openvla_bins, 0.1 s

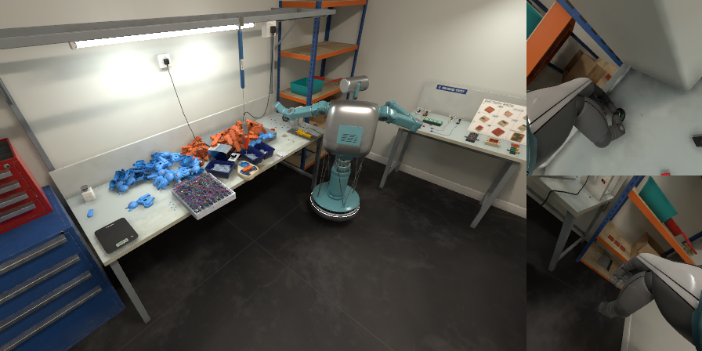R 1039 -509 2378, 1 81 59, -63 -45 63, 45, tips 15 17 125, 21 77 126, 4 76 125. L 245 -579 2680, 3 79 62, -80 39 -45, 1, tips 18 -34 106, 19 -56 108, 6 -44 67. Base. Camera 1110, -1 -81 -59

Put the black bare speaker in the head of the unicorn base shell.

128 128 128 128 128 128 118 128 128 128 128 128 128 128 128 128 128 119 123 128 128 128 1 128 127 128 129 129 128 128 128 128 128 128 128
